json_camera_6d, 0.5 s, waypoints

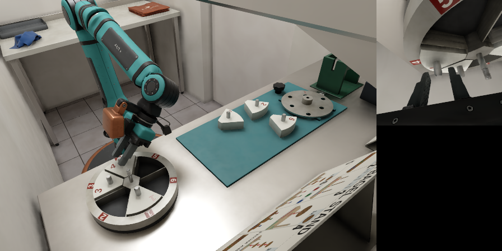R -197 91 732, -54 83 12, 57 47 -67, 34. Camera 583, -7 -79 -61
{"arm": {"position": [-0.197, 0.091, 0.732], "rotation": [0.617, 0.291, 0.732, 0.575, 0.468, -0.671], "gripper": 0.034}}

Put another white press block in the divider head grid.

{"arm": {"position": [-0.067, 0.004, 0.783], "rotation": [0.309, 0.158, 0.938, 0.925, 0.178, -0.335], "gripper": 0.034}}
